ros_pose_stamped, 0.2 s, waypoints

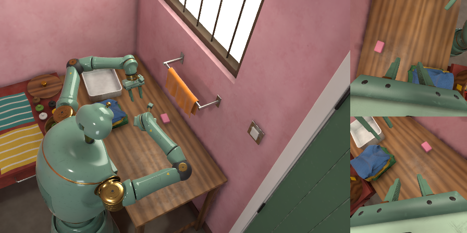R 457 89 247, 31 49 -82, 83 -56 -2, 44. L 514 267 245, 1 -41 -91, -100 7 -4, 44. Base. Camera -169 -821 1672, 43 47 -77, 82 -56 12
right_pose: {position: {x: 0.4573, y: 0.0889, z: 0.2473}, orientation: {x: -0.842, y: -0.446, z: -0.263, w: 0.152}}
right_gripper: {position: 0.0442}
left_pose: {position: {x: 0.5144, y: 0.2675, z: 0.2445}, orientation: {x: 0.664, y: -0.718, z: 0.157, w: 0.140}}
left_gripper: {position: 0.0441}
base: {forward: 0.0000, left: 0.0000, turn_left: 0.000}

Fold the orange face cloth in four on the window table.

right_pose: {position: {x: 0.4662, y: 0.0770, z: 0.2504}, orientation: {x: -0.856, y: -0.405, z: -0.268, w: 0.179}}
left_pose: {position: {x: 0.5198, y: 0.2678, z: 0.2476}, orientation: {x: 0.711, y: -0.662, z: 0.173, w: 0.163}}
